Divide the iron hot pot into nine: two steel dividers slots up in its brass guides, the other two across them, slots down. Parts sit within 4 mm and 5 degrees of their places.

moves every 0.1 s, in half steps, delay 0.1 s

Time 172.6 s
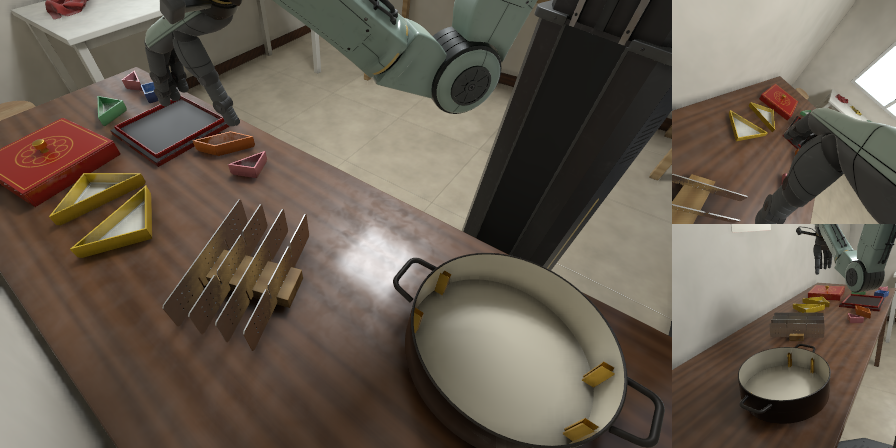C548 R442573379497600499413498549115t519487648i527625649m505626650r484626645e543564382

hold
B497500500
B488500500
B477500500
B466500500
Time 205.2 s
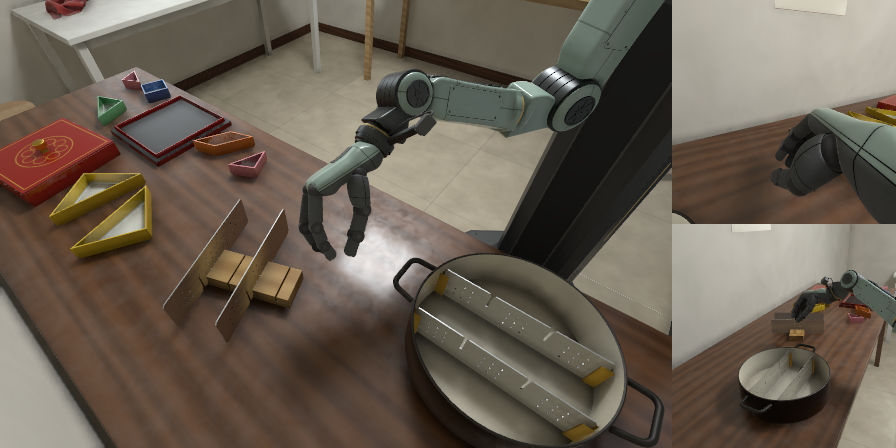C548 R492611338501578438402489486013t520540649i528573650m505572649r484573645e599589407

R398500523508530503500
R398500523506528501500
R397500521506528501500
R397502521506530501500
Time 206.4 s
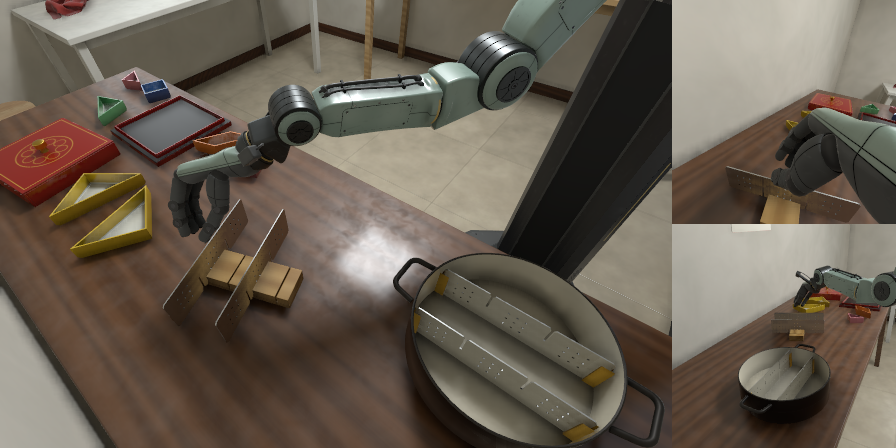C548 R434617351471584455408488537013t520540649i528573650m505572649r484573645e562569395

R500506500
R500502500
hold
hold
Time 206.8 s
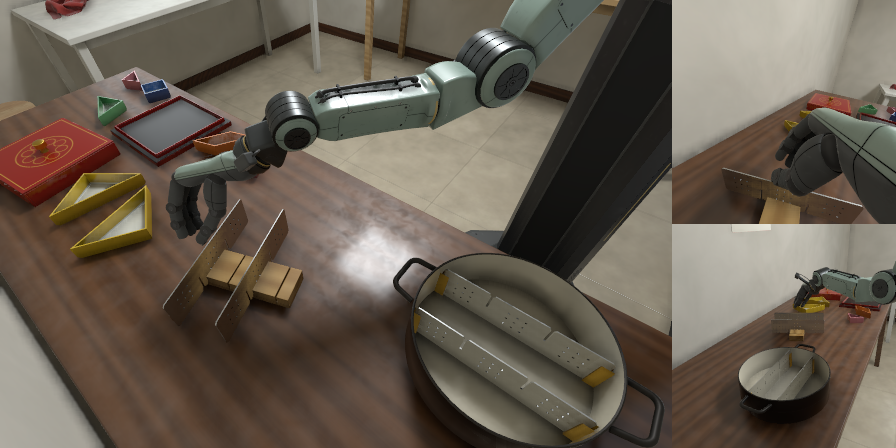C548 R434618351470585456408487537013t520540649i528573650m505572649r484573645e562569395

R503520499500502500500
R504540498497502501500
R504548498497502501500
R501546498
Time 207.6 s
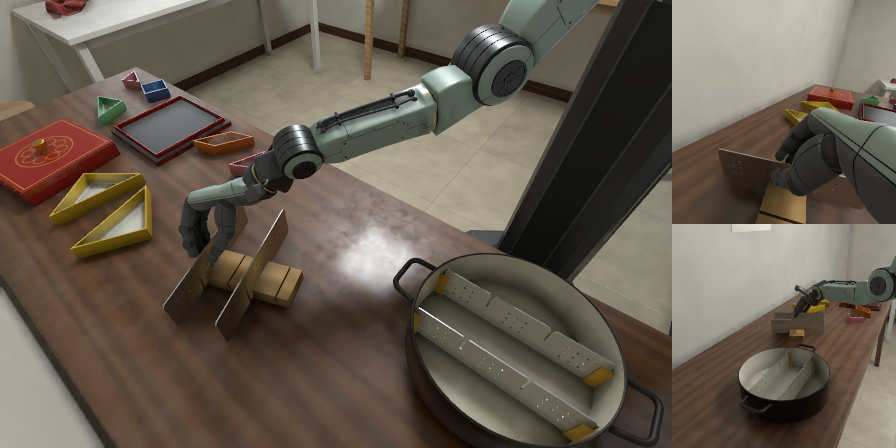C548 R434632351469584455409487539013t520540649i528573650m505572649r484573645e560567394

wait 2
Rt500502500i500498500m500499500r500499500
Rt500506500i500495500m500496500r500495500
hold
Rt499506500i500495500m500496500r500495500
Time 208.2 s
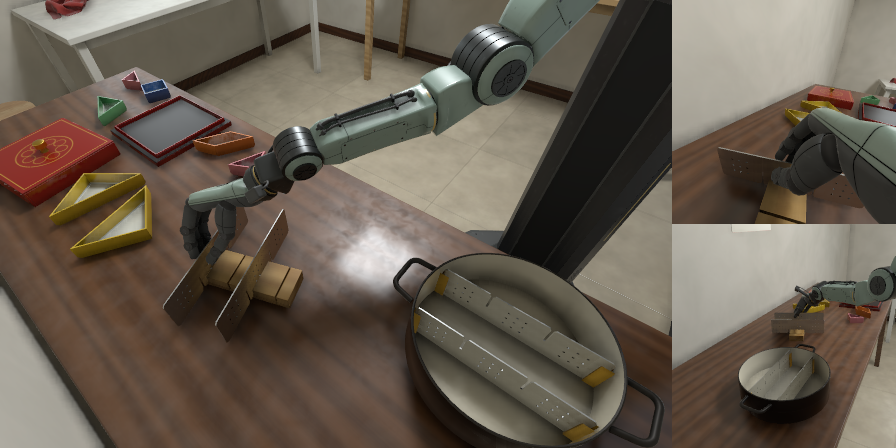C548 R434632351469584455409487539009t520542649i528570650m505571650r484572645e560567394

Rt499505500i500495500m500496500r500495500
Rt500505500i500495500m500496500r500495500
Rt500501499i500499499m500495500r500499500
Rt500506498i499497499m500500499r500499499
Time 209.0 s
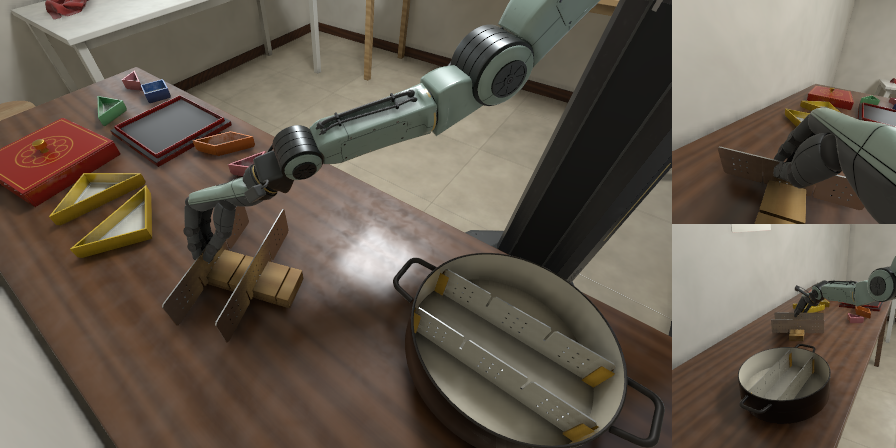C548 R434630351469584455409487539000t519549649i527565650m505566650r483566646e561568394

R502426501i500488495
R500418500r500497499
R500420500m500496498r500499500
R500432500
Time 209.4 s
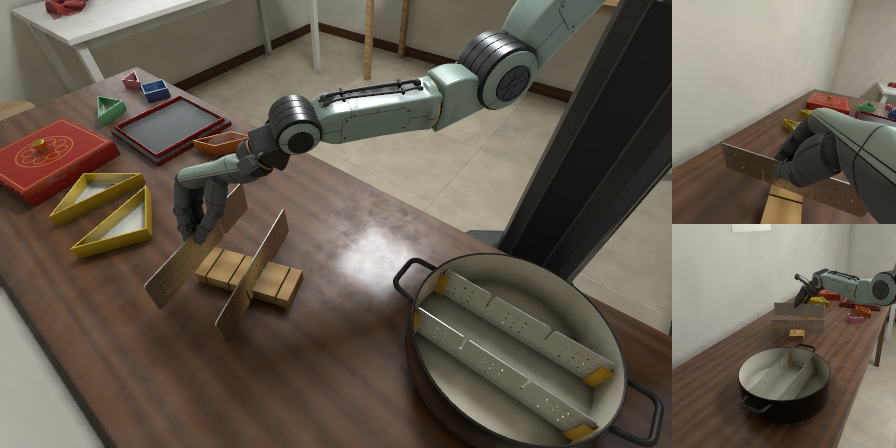C548 R434614351469584455409487539000t519549649i528565650m506565649r484565645e563570395

R500452500
R500474500
hold
hold
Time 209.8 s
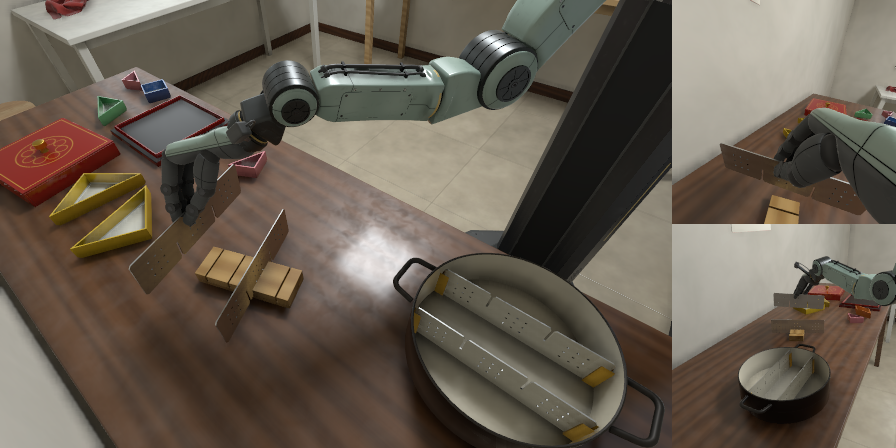C548 R434606351469584455409487539000t519549649i528565650m506565649r484565645e563570395

hold
Rt503519493r500498499
Rt504519493i499493498
hold
Ri499492497
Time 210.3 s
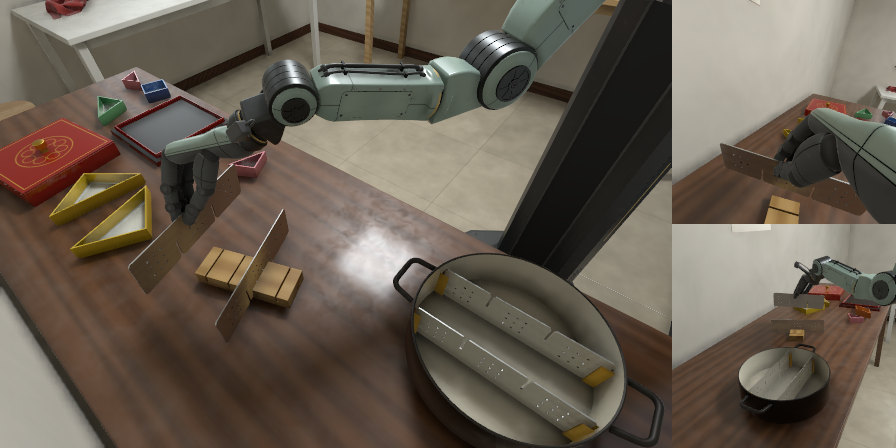C548 R434606351469584455409487539000t520549649i528566651m506565649r484564645e563570395

Rt503518493
hold
hold
hold
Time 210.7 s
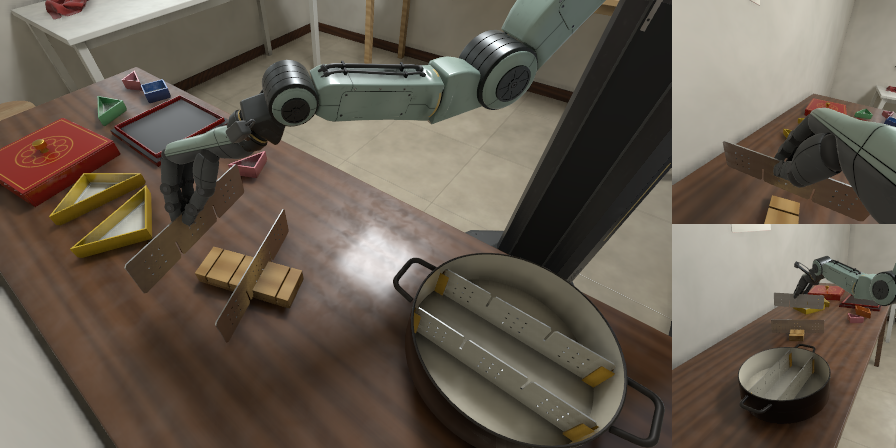C548 R434606351469584455409487539000t520550649i527566651m506565649r484564645e563570395

hold
R538496488502502501500
R576496477502506501500
R599498470500506500500
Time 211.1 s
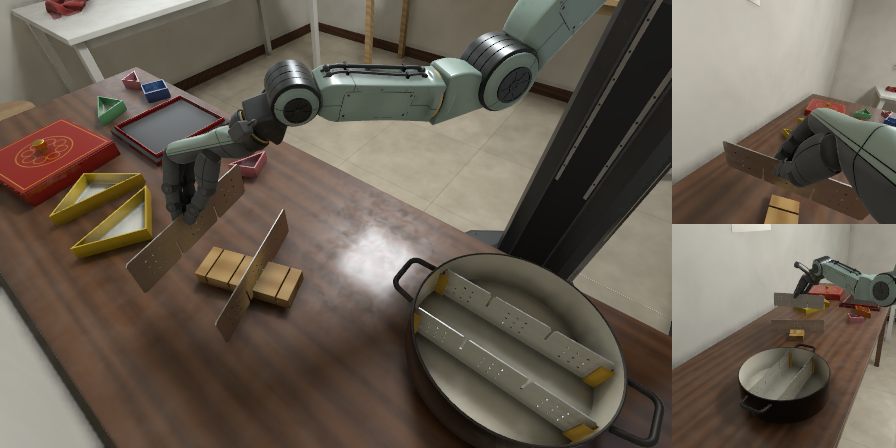C548 R440606349468584456409487540000t520550649i527566651m506565650r484564645e570575395

R603496468501506498500
R603498468501506498500
R603500468501506498500
R606500467501506498500
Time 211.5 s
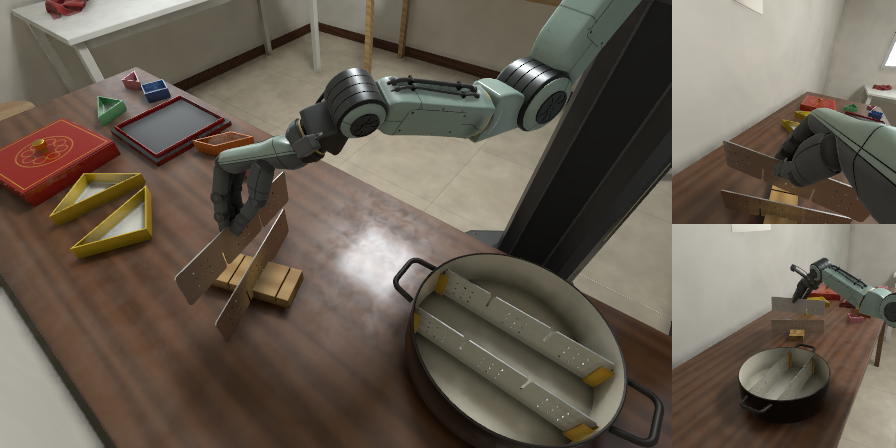C548 R462605343466584458411486544000t520550649i527566651m506565650r484564645e586583395

R608498467501506498500
R608498467501506498500
R607498468501506498500
R607498468499506497500
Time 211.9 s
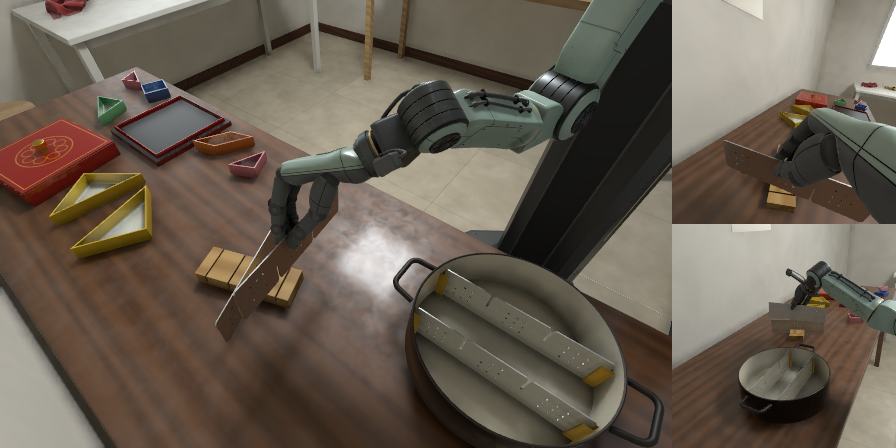C548 R482605336464585460414486548000t520550649i527566651m506565650r484564645e597587396

R607500468499506497500
R606500467502506497500
R607498465502506497500
R608498467501506498500
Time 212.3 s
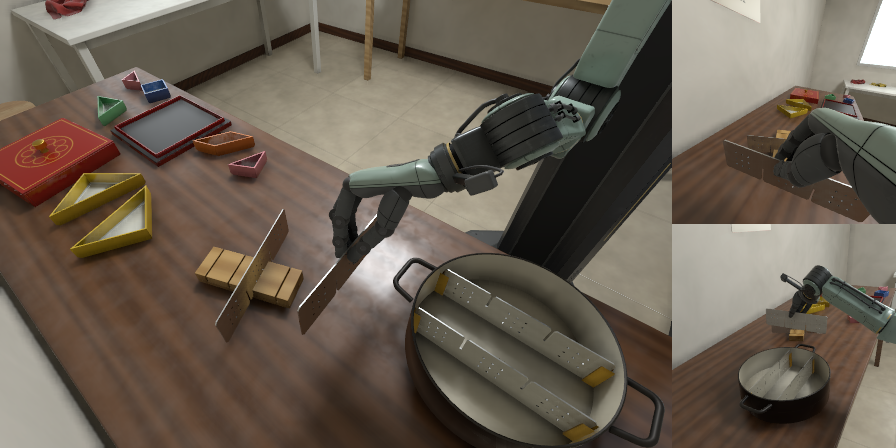C548 R508604328463585463416487553000t520550649i527566651m506565650r484564645e611591398

R607500468501506498500
R607500468501506498500
R605502469501506498500
R597506469500506496500
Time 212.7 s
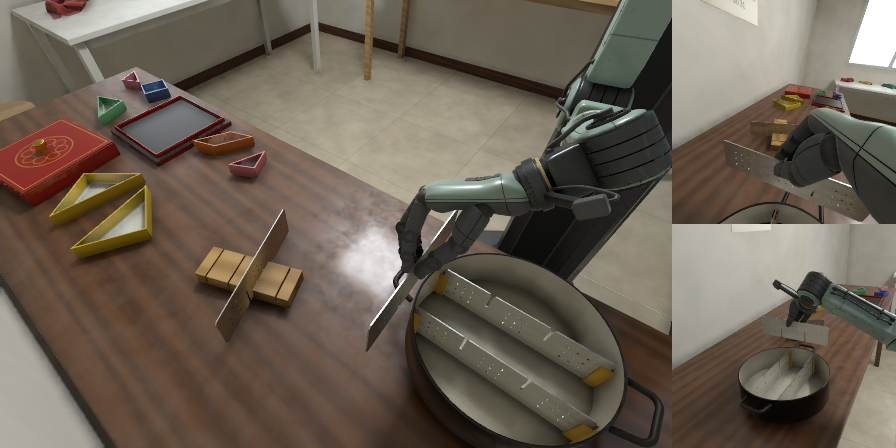C548 R532605321461585465419486558000t520550649i527566651m506565650r484564645e617591399

R588512473500506496500
R570518478
R552522485501502498500
R531518491
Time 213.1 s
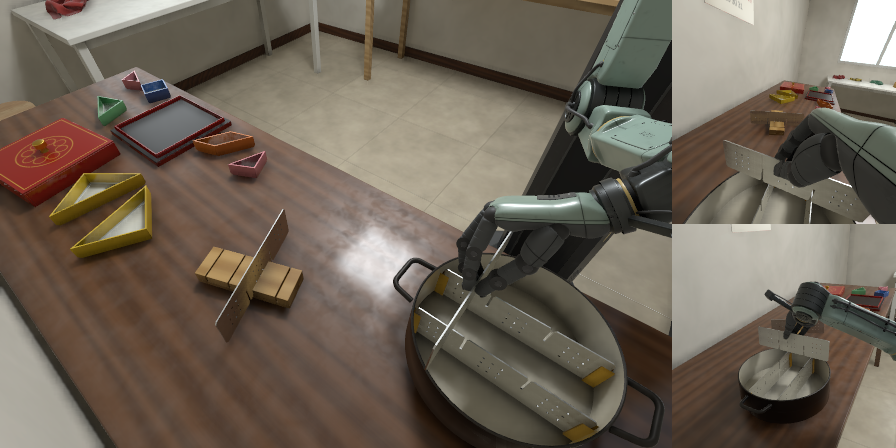C548 R549608316460585467421487561000t520550649i527566651m506565650r484564645e620591398

R517510496
R506504499
R502502501
hold
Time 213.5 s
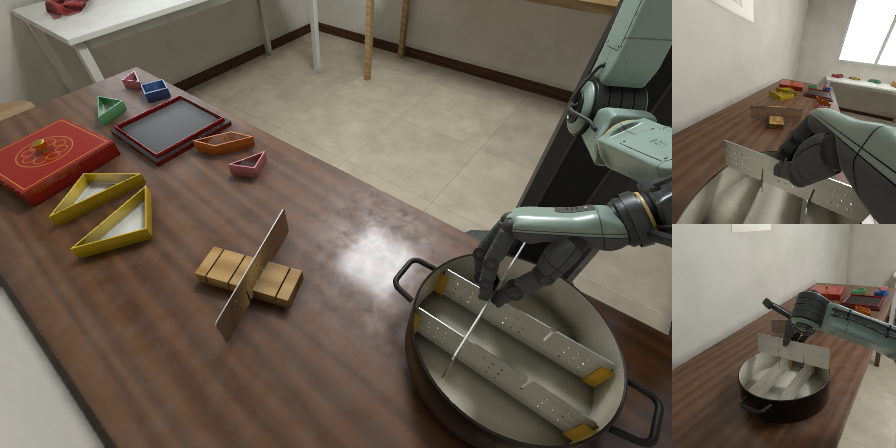C548 R552610315461586467422487561000t520550649i527566651m506565650r484564645e620591399

hold
R500506500501500498500
R498514499
R498522499
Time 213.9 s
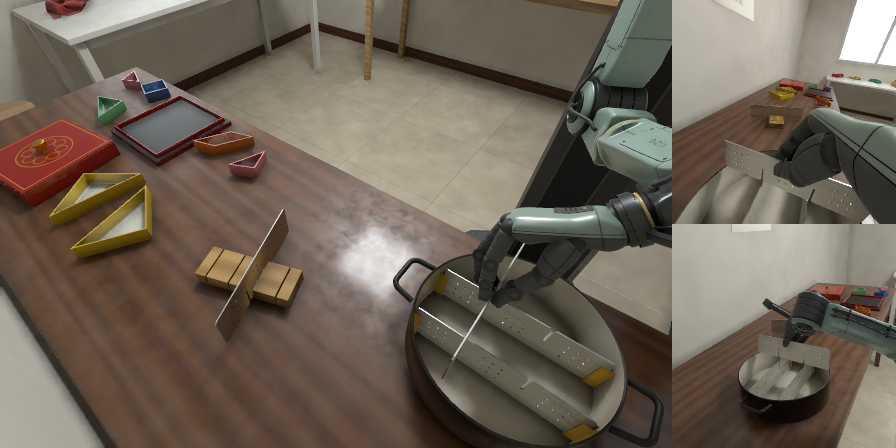C548 R552612315461586467422488561000t520550649i527566651m506565650r484564645e620591399

R499526502
R499530502502500501500
R500534500
R503536499
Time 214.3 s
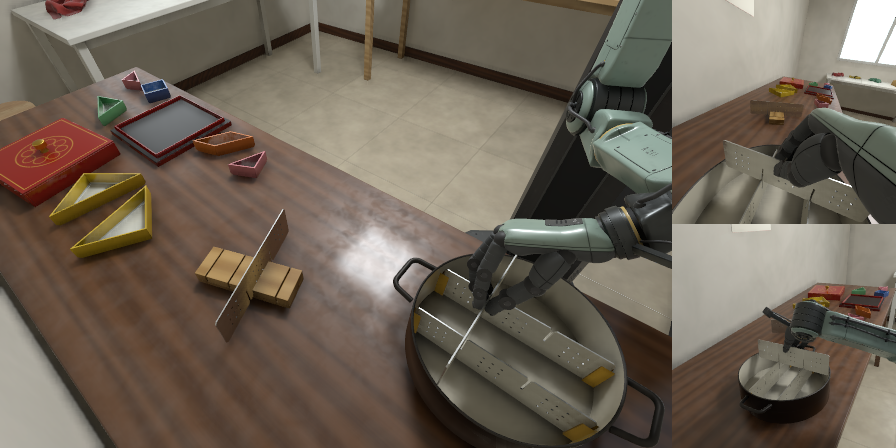C548 R552618315461586468422487561000t520550649i527566651m506565650r484564645e620592400

R503534499
R502534501502500501500
R502536501
R500534500
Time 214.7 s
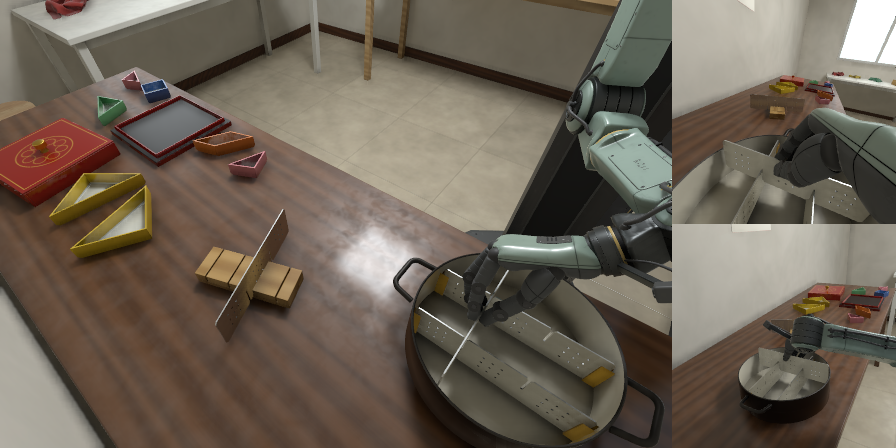C548 R552627315460586469422486561000t520550649i527566651m506565650r484564645e621592401

R500530500
R500522500
R502514501
hold
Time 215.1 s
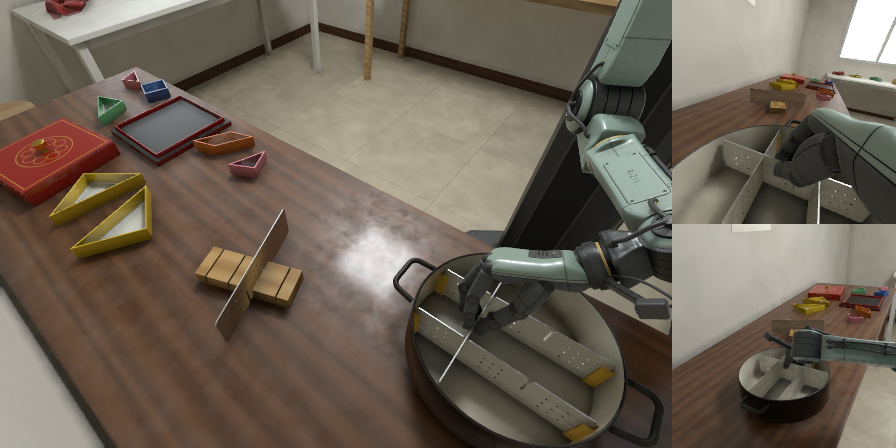C548 R552633315460586469422486561000t520550649i527567651m506565650r484564645e621592401

hold
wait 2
R500504500t502509497i500495498m500498499
Rt500499500i500499500m500499500r500500501
Ri500501500m500501500r500501500
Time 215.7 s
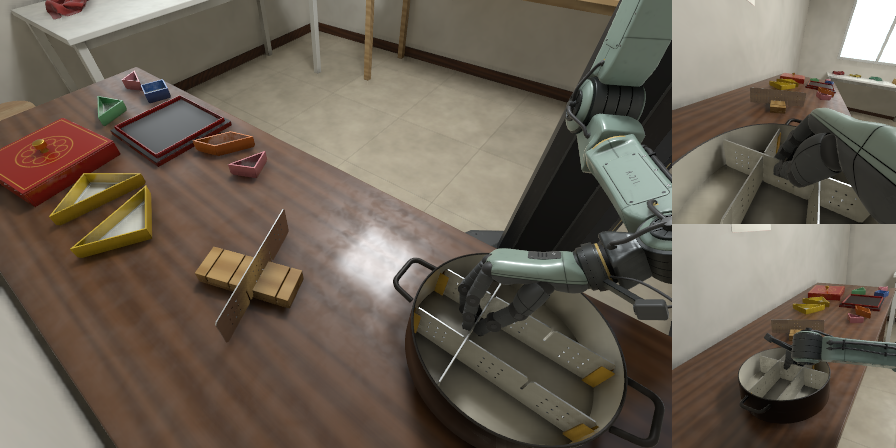C548 R552633315460586469422486561000t521550649i527567651m506566650r484564645e621592401

R498502499
Rt499500500i500501500m500501500r500502499
Rt500499500i500501500m500502500r500502500
Rt500495500i500505500m500505500r500505500
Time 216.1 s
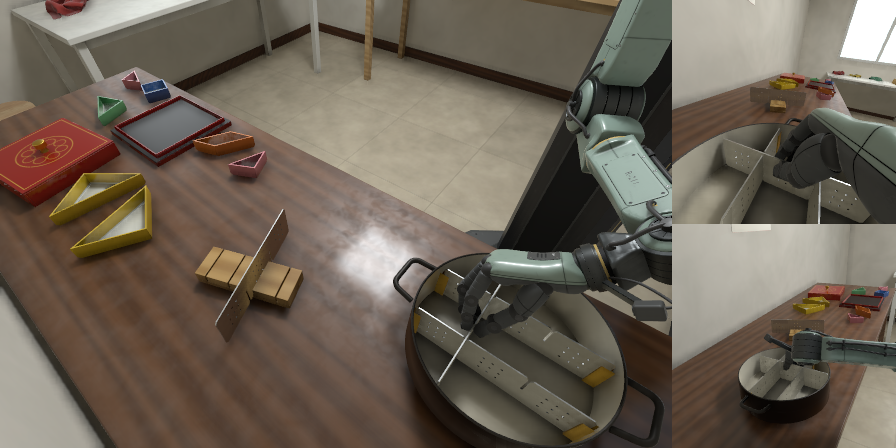C548 R552633315460586469422486561001t520548649i527569651m506567650r484566645e621592401

Rt499490499i500506499m500507500r500507501
Rt499492500i500503499m500505500
Rt499496500m500502500
hold
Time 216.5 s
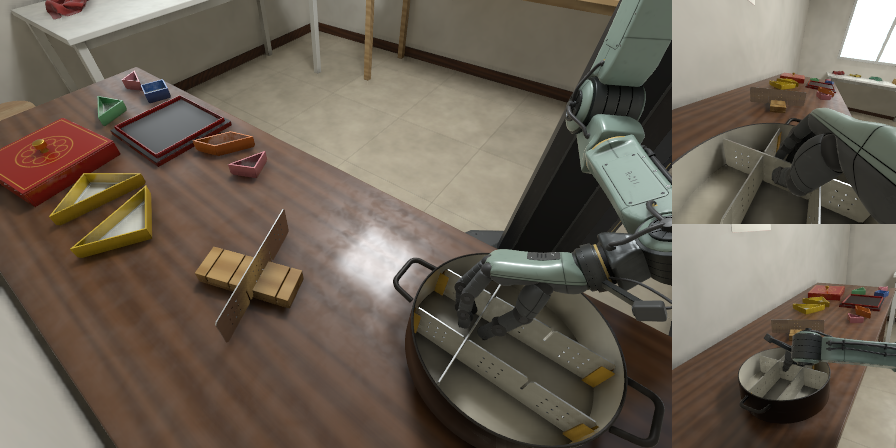C548 R552633315460586469422486561014t520540649i527573650m505573650r484572645e621592401

Rm500499500
R499480502
R496446502
R485424505
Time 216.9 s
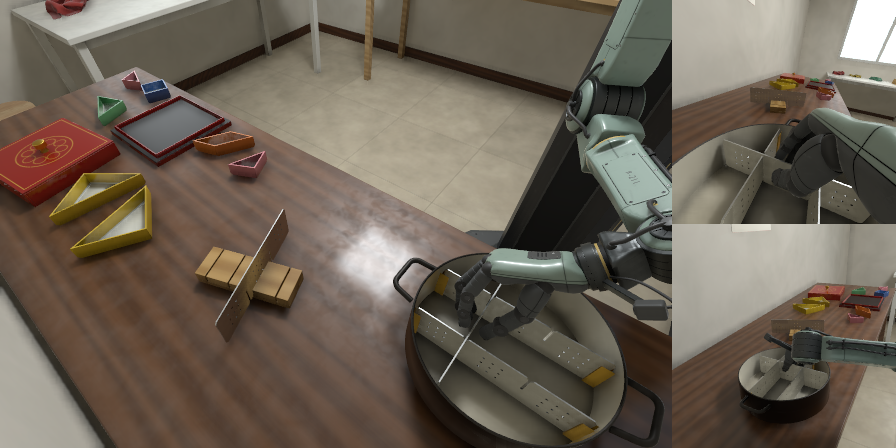C548 R552630315460586469422486561014t519539649i527573650m505573650r484573646e621592401

R471422508500498500500
R454436513499496502500
R435452521499494502500
R417468526499494502500
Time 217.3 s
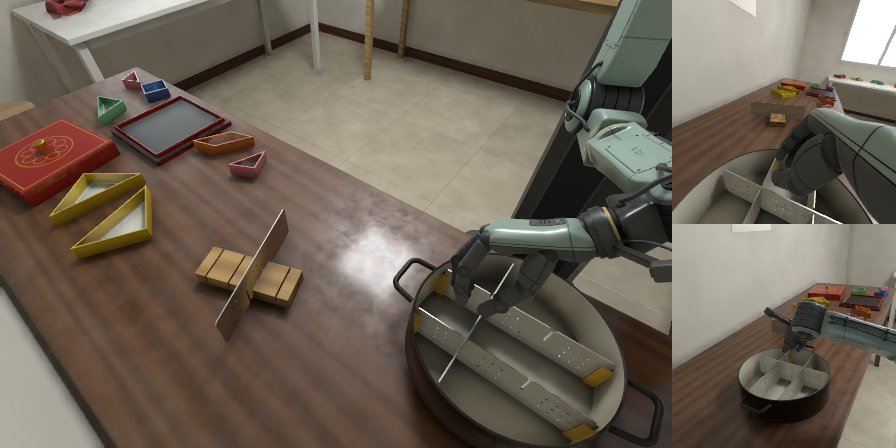C548 R544615317461586467420486559014t519539649i527573650m505573650r484573646e619592400

R408484530497494501500
R403494531497492501500
R403498531499492502500
R403500531498492503500
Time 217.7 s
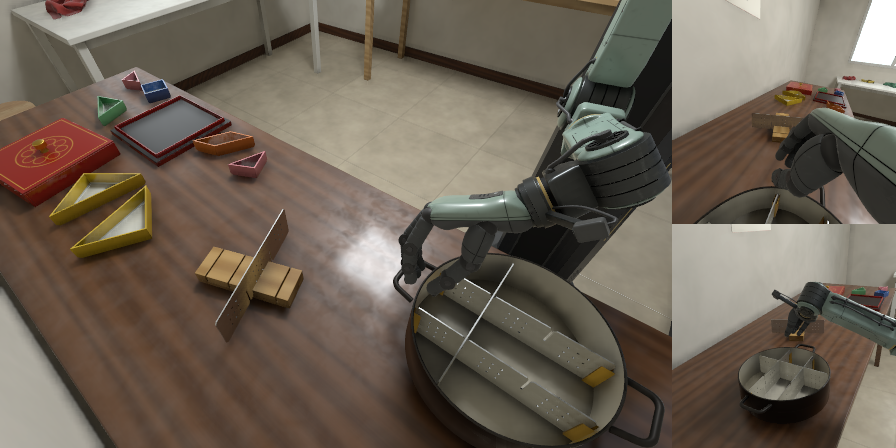C548 R526611323463586464417487555014t519539649i527573650m505573650r484573646e616592401

R400502532498494503500
R400502532499494502500
R401500530499492502500
R401500530499492502500
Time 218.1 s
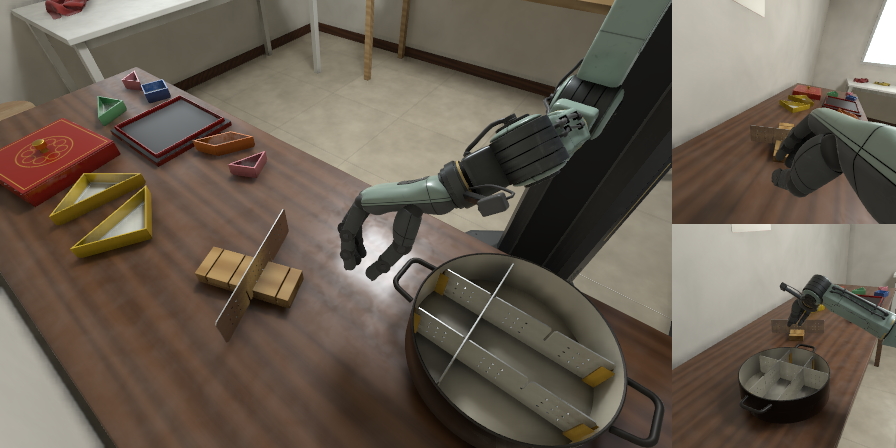C548 R501611330465585461414487549014t519539649i527573650m505573650r484573646e607590399

R402502533499494502500
R402502533498494503500
R401504530498492503500
R404508529499492502500
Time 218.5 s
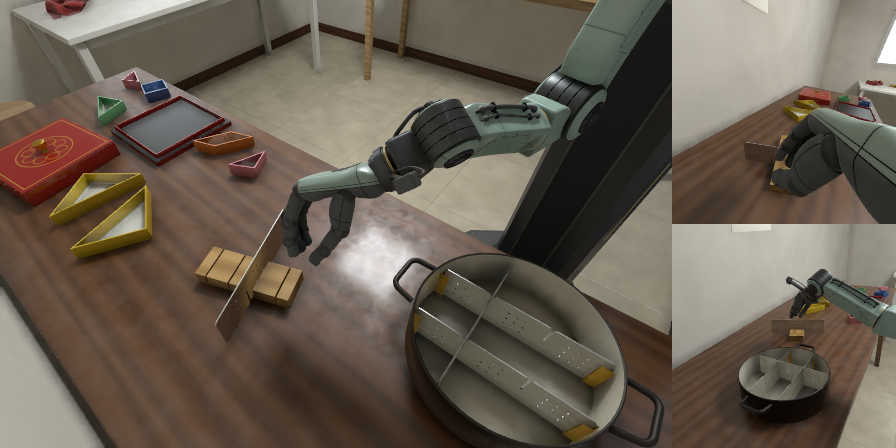C548 R482611336467585458411487544014t519539649i527573650m505573650r484573646e599588397

R412514527499494502500
R428520524499496502500
R446524518499496502500
R465522511
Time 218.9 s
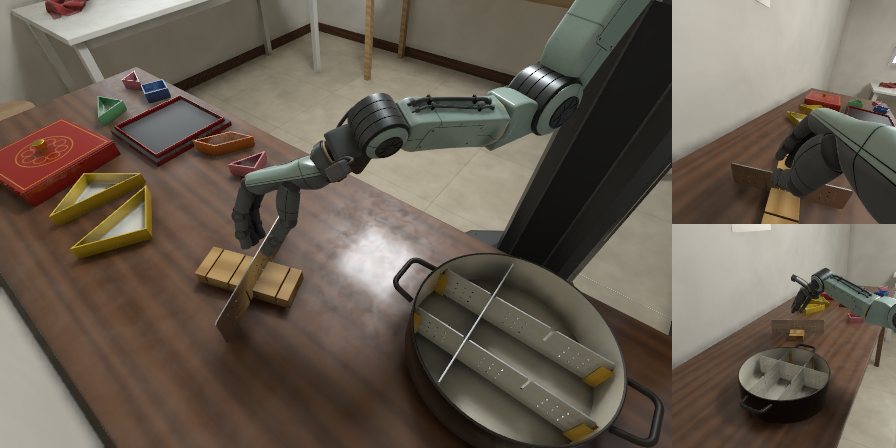C548 R462614342469584456409487539014t519539649i527573650m505573650r484573646e585583396

R481516504500500500500
R493512500
hold
hold
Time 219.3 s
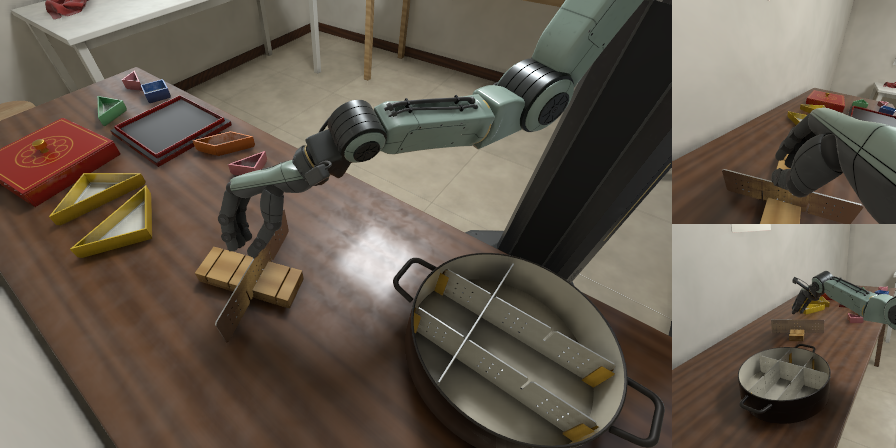C548 R458617343469584455409487538014t519539649i527573650m505573650r484573646e583582396

hold
R500520500
R501542498
R503550499497500501500
